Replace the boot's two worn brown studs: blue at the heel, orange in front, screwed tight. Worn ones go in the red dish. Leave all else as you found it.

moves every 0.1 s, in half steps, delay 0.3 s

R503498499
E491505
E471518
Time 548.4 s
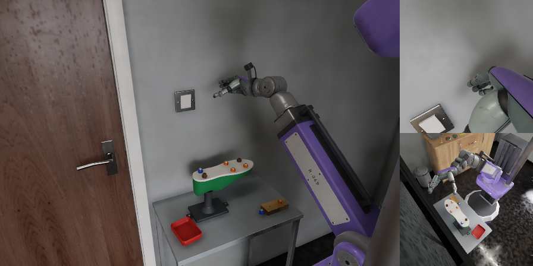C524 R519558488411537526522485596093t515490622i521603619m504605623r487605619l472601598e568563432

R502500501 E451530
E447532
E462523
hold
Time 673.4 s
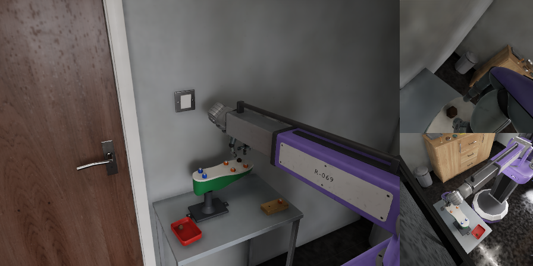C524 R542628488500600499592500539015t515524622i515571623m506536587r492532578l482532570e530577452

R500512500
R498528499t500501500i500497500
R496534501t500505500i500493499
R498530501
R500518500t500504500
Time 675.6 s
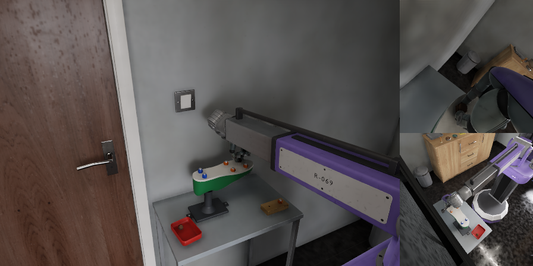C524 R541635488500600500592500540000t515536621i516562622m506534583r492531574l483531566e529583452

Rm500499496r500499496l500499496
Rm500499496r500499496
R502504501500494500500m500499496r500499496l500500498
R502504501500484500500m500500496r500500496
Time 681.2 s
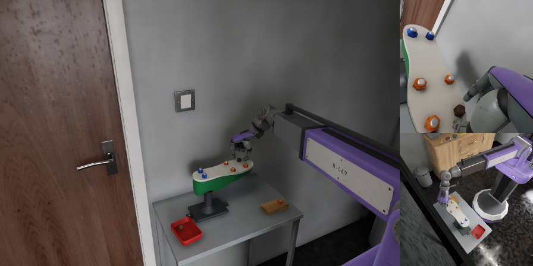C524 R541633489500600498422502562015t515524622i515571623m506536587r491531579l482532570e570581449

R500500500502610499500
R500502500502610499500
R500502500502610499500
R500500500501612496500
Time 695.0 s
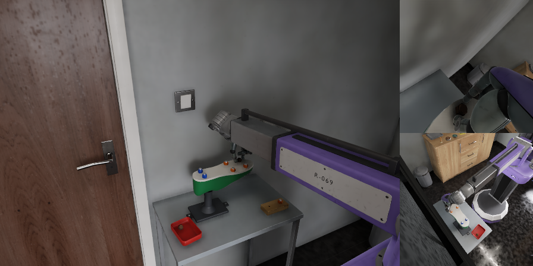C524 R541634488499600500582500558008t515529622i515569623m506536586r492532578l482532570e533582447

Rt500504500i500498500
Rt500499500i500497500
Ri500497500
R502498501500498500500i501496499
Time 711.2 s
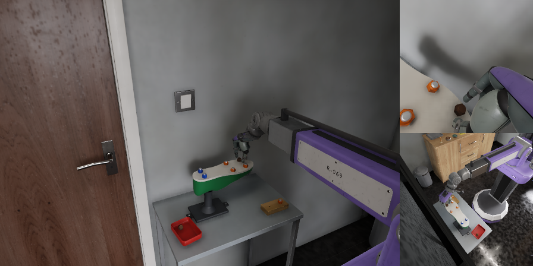C524 R541633488500600498474502597014t515524622i515571623m506536583r491531578l482532569e560581440

R502502501503614497500m500501502
R502502501501608496500t500501500i500498500
R502502501501588498500t500505500i500495500m500500501
R500500500501558498500i501494499
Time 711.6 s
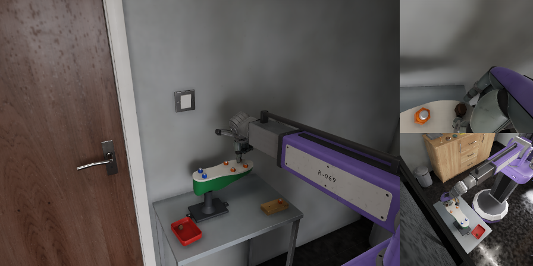C524 R541634488499600499549501587014t515524622i515571623m506536586r491532578l482532570e543581440

R502500499499530498500t500504500i501494499
R502500499499510498500t500504500
Ri500501500
Rt500504500
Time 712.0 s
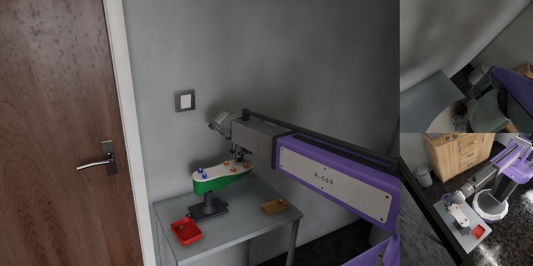C524 R541634489499600500582500557007t515529622i516565622m506537587r491532578l482532570e533582448

Rt500504500
Rt500499500i500502501
Rt500499500
Rt500505498m500499499
R502498501500494500500t501514496i501491498m500498496r500499496l501500498
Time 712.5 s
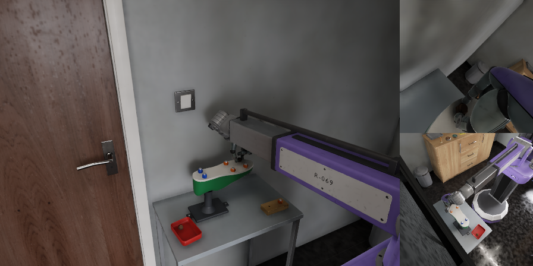C524 R541634488500600500583500556004t515532622i516565622m506537587r491532578l482532570e532582448

R502496501500480500500t502520493i502485496m500498496l502499496
R502496501500458500500t502518494m500498496r500499496
R504496499499426502500m500498496r500499496l502499496
R504496499501402502500m500498496r500499496l501499496
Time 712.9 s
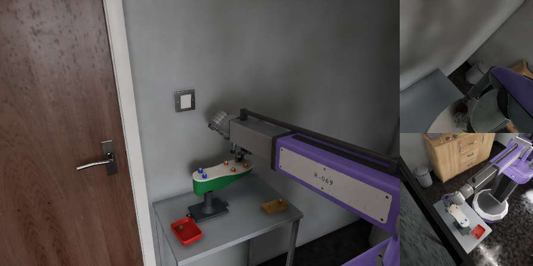C524 R541634489500600500581500559000t515534621i516563622m506535584r491531576l482532569e533582447

R504496501501390502500m500499496r500499496l501499496
R504498501502388501500m500499496r500499496l501499496
R504496501502388501500m500499496r500499496l501500497
R504496501501388502500m500499496r500499496
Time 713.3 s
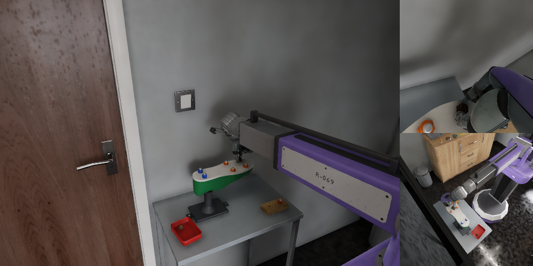C524 R541634488500600499540501592000t515535622i516563622m507533580r492530572l483530563e546582439

R503496503501388502500m500499496r500499496l500501498
R503496503501386504500
R501496502501386504500m500500497r500500496l500501499
R501496502501388504500
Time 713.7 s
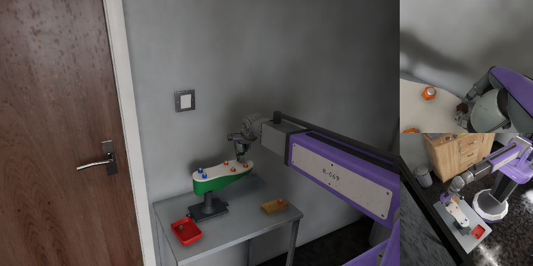C524 R541634488502600499465502594000t515536622i516563622m507532575r492529568l484530559e563582442

R499498502499386504500
R499498502499386502500m500501498r500500497
R499496502499388502500
R500496500498386501500
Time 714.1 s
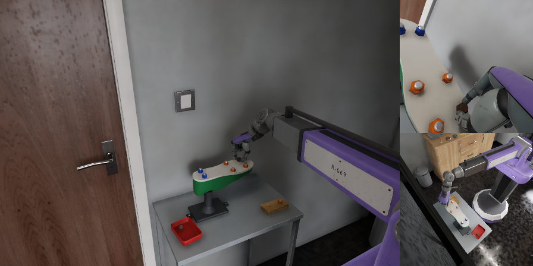C524 R541634488501600500409501542000t516535622i516563622m507532572r492528565l483531557e573582458

R500498500498388501500
R498496499498398501500t500510496i501492498r500500499l501500500
R498494499498436501500t500502499i500498499r500500499l501500500
Rt500499500i500501500r500500501l500500501
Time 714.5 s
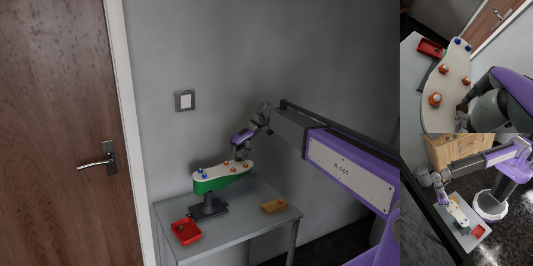C524 R542634489501600501406501466000t516536622i516564622m507533570r492528564l483531557e570582479

R501494498r499500500l500500501
Rt499500500i500501500r499500500
Rt500500499i500501500r500500499
Rt500497499i500503500
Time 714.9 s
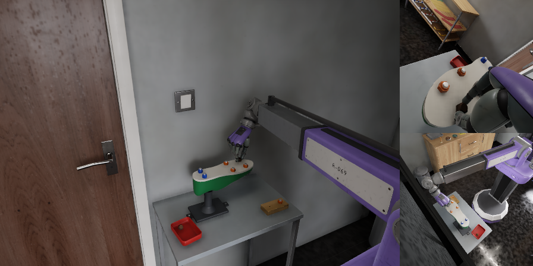C524 R541634489500600501425500434000t516534622i516565622m507533570r492528565l483531557e565582485

hold
Ri500501500
R501496498500530500500t499495501i499502501m500500506r500500503l500499505
R501496498500574500500t499494501i499503501m500501506r499502509l500499507
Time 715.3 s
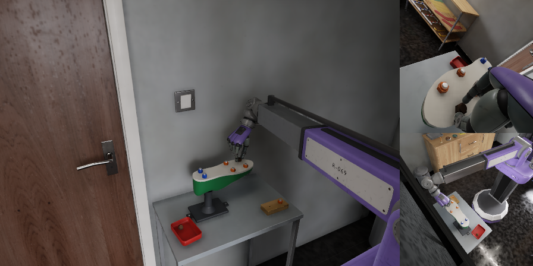C524 R541634489500600500425500434004t516531621i516567622m507533570r492528565l483531557e565582485

R503494497500604500500i499503501m500502508l500501507
R503494497500612500500m500501505r499501505l500501505
R502494499502614501500m500500507r500501503
R502494499502614501500m500501506r500501503l500501502
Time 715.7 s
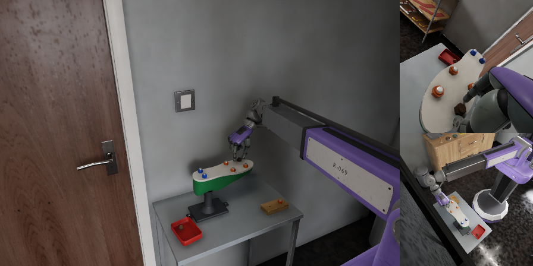C524 R541633489501600500405501470012t515525622i515571623m507534576r492530572l483530563e571581476

R501494496502614501500m500501505r500501503l500501502
R501496496504614501500r500501503l500501505
R501498498504614499500m499501503
R501498498504614499500m499502502
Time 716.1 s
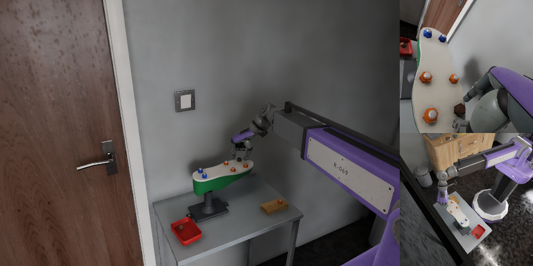C524 R541633489501600498412501547013t515525622i515571623m507535584r492531576l482532566e572581455

R501498498502614499500
R501498498502614499500
R498500499502614499500
R498500499502614499500
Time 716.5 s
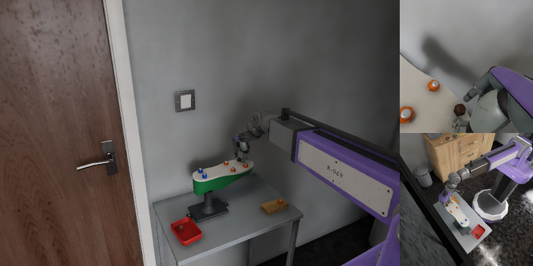C524 R541633488500600498471502596014t515525622i515571623m506536586r492532579l482532570e561581440

R499500502503614497500
R502500501501614496500t500501500i500497500
R502502501501594496500t500505500i501492499
R500502500501568498500t500506500i501492499
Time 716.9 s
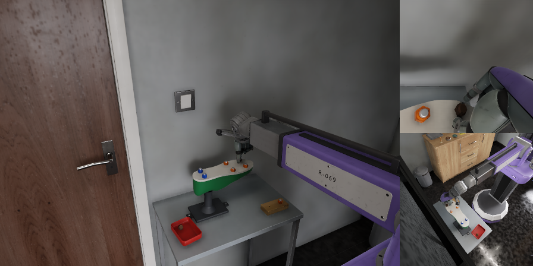C524 R541633488499600499547501588015t515525622i515571623m506537587r492532579l482532570e543581440

R502502501501536498500t500505500
Rt500505500i500499500
R502498499t500505500i500501500
Rt500502500
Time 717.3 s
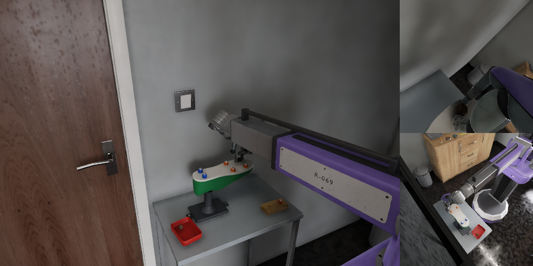C524 R541634489499600500584500555005t515530622i516563622m506537587r492532579l482532570e532582448

Rt500500499i500499500
Ri500501500
hold
Ri500499500
Ri500501500
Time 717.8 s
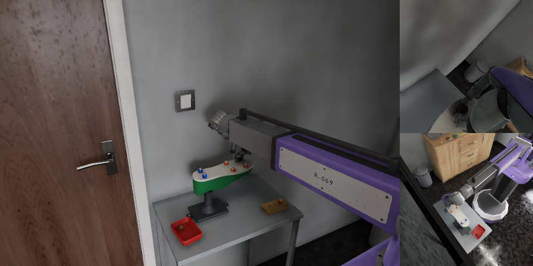C524 R541634489500600500584500554004t515531622i516564622m506537587r492532579l482532570e532582448

R502498499500494500500i499500500
R502498499500480500500i500499500
R502498499500458500500i499500500
R502498499500428500500t500500501i500499500
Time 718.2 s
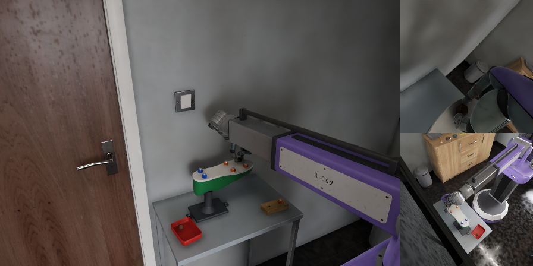C524 R541634489500600500584500554005t515531622i516564622m506537587r492532579l482532570e532582448

R502498499499402502500t500499500i501496499
R503498497499390502500
R503496497501386502500t500505499r500500499
R502496499501386502500t500512497i501490498m501498497r500499496l500500498
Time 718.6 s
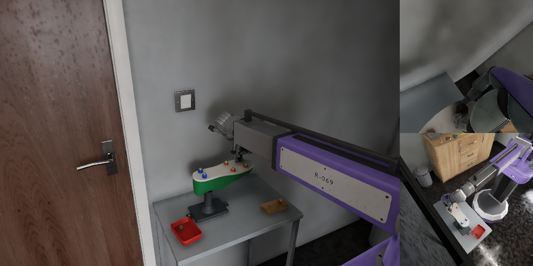C524 R541634489501600499559500581005t515531622i515564622m506537587r492532579l482532570e541582441

R502496499501386502500t501517494i502484496m501498496l501499496
R502496501501386502500t501516494i503482495m500498496r500499496
R502496501501388502500m500498496r500499496l502500496
R502496501501388504500m500498496r500499496l502500496
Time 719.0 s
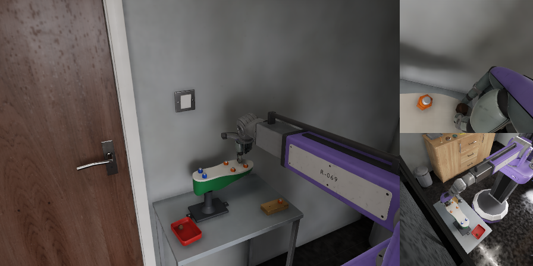C524 R541634488501600498485502599003t515532622i515564622m506536585r492531577l482532569e559582439

R502496501499386504500m500499496r500499496l501500496
R502496501499384504500m500499496r500499496l500499496
R502496501499386502500m500499496r500499496l500499496
R502496501498386501500m500499496r500499496
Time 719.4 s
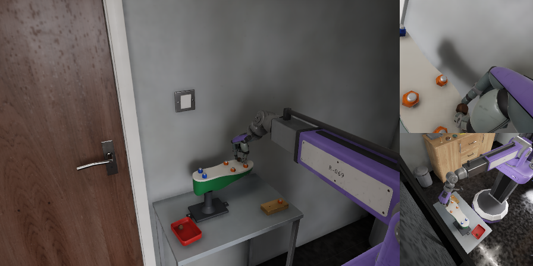C524 R541634488502600500420501560000t515533622i516563622m507533580r492530573l484531563e572582453

R502496501498386501500m500499496r500499496l500500498
R502496501498386501500m500499496r500500496l500501498
R502494501498398501500
R502492501498438499500m500500497r500500497
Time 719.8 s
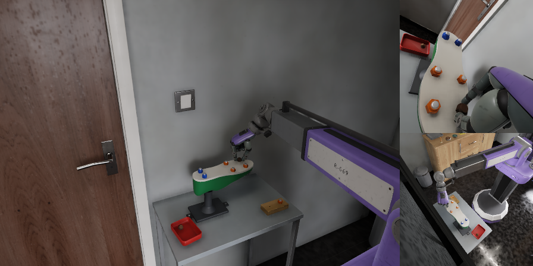C524 R541634489501600501401501485000t516533622i516563622m507532575r492529568l483530559e572582474

R502490499498476499500
R502490499
hold
hold
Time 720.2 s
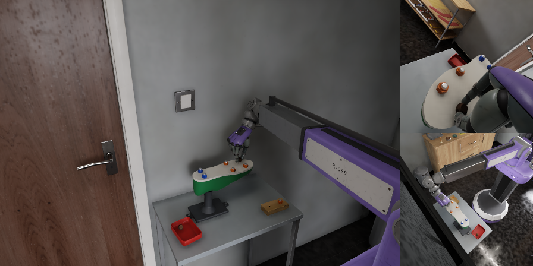C524 R541634489500600501424501435000t516533622i516563622m507532571r492529565l483531557e565582485

Rt501514495i502485496m500501499r500500498
R502492499500498500500t501506498i501493499r500500499
Rt500499500i500501500m500500501r500500501
R501492498500500500500m500499501r500500501
R501494498500502500500
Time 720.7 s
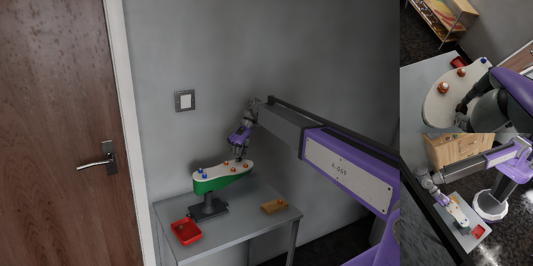C524 R541634489500600500425500434001t516533622i517564623m507533570r492528564l483531556e565582485

Rt500499500i500501500r500500499
Rt500498500i500502500
Rt500496500i500504500
Rt500496500m500500501r500500501
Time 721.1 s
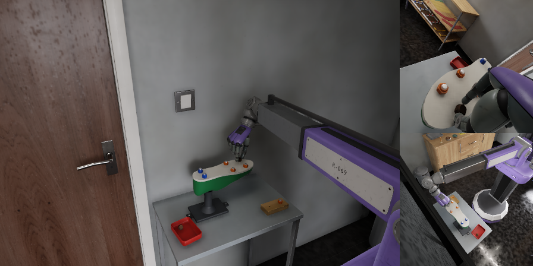C524 R541633489500600500424500434002t516531622i516565623m507532571r492528565l483531557e565581485

Rt499495500i499504500m500501503r499501506l500500502
Ri499503500m500502510l499500509
R502498499500514500500m500502508r499502509l500500510
R502496499500554500500r500501504l500500507
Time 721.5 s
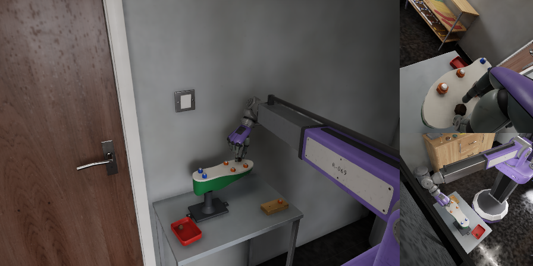C524 R541633489500600500425500434009t516527622i516569623m507532572r492529567l483531557e565581485

R502496499500594500500t500499500m500501503r500501503l500500505
R503494497500616500500m500501503r500501503l500501502
R501496498502622501500m500501503l500501502
R501496498502622501500m500501503l500501502
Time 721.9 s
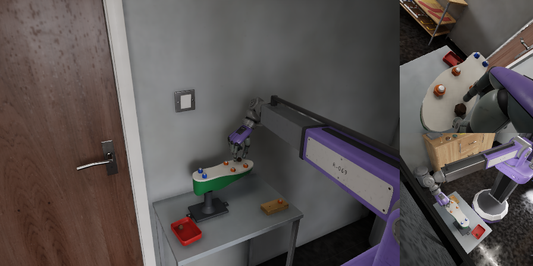C524 R541633489501600500407501462013t515525622i516571623m507534580r492530575l483531566e570581478

R501498498504620501500m500501503l500501502
R501498496504620501500m499501503l500501502
R501500496504620501500m499501503
R501500498502618501500
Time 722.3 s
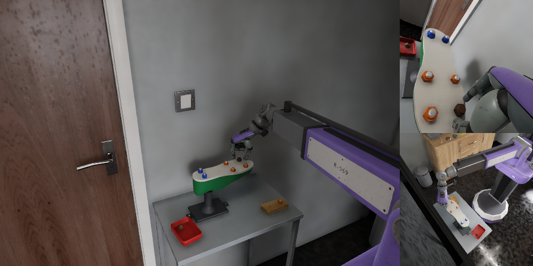C524 R541633489501600498410502543014t515524622i516571623m507535584r491531578l482532569e573581456

R501500498502618499500m500501501l500500501
R498500499502620499500
R498500499505610497500t500502500
R500502500505584497500t500505500i500497500
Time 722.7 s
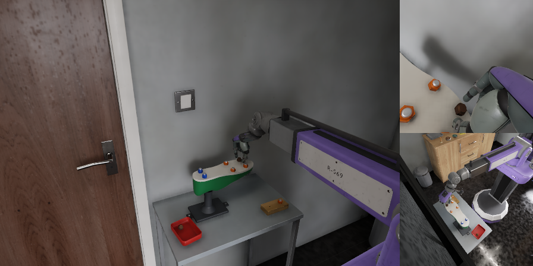C524 R541634488500600498471502596014t515524622i516571623m506536587r491531578l482532570e561581440

R502502501503554497500
R502500501501524498500t500504500
Rt500504500i500497500
Rt500504500i500497500
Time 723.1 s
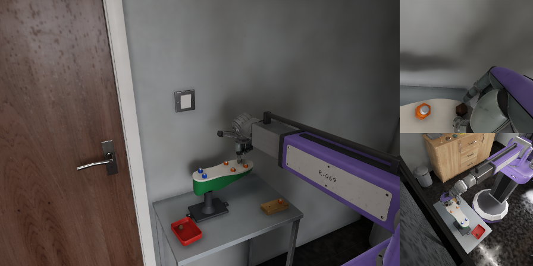C524 R541634489499600500530500595010t515528622i516569623m506536587r491531578l482532570e547582438

Rt500504500i500496500
Rt500499500i500496499
Ri501495499
Ri500498500
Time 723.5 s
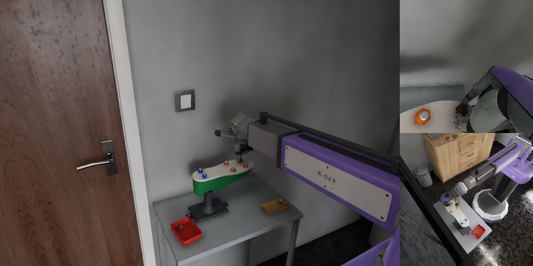C524 R541634489500600500533500594005t515531622i516565623m506536587r491531578l482532570e546582439

Rt500503499i499504500
Rt501509497i500498499m500499498r500499498l501500499
R502498499500498500500t501516495i501489497m500498496r500499496l501499496
R502498499500488500500t501518494i502486496m500498496l502499496
R502498501500472500500i502488497m500498496r500499496l502499496
R502498501500444500500m501498496r500499496l501499496
